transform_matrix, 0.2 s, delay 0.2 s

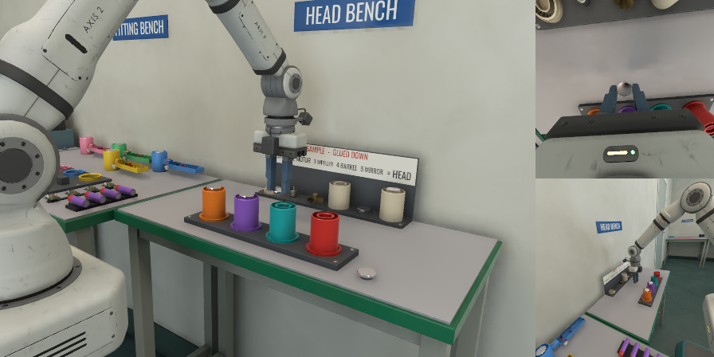R 589 -44 74, 0 0 -100, 0 -100 0, 28. Camera -137 -569 315, 77 59 -24, 61 -79 2
matrix: 1.000 0.004 -0.003 0.589 0.004 -1.000 0.004 -0.044 -0.003 -0.004 -1.000 0.074; gripper: 0.028

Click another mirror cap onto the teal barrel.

matrix: 1.000 0.005 -0.008 0.513 0.005 -1.000 0.001 -0.109 -0.008 -0.001 -1.000 0.107; gripper: 0.000
